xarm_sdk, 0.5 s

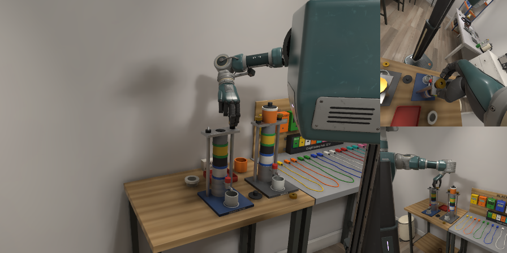R 258 -469 302, 0 0 -100, -29 96 0, 33, tips 15 23 124, 23 71 125, 6 71 125, -10 39 64, -21 39 59. Base. Camera 169 578 595, 22 -93 -29, -97 -23 -1
arm.set_servo_cartesian([257.7, -468.7, 301.6, -179.9, -0.2, -163.3])
arm.set_gripper_position(288)
arm.move_thumb(15.2, 23.3, 124.1)
arm.move_index(23.3, 70.8, 124.7)
arm.move_middle(6.3, 70.8, 124.9)
arm.move_ring(-9.9, 39.3, 63.7)
arm.move_little(-21.4, 38.7, 58.5)
base.move(0.0, 0.0, 0.0)

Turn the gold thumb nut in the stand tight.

arm.set_servo_cartesian([257.0, -469.3, 300.8, -180.0, -0.1, -96.7])
arm.set_gripper_position(285)
arm.move_thumb(15.1, 23.2, 123.9)
arm.move_index(23.3, 71.4, 125.2)
arm.move_middle(5.8, 71.3, 124.9)
arm.move_ring(-9.9, 40.3, 65.6)
arm.move_little(-21.0, 38.6, 59.2)
base.move(-0.1, 0.0, 0.0)
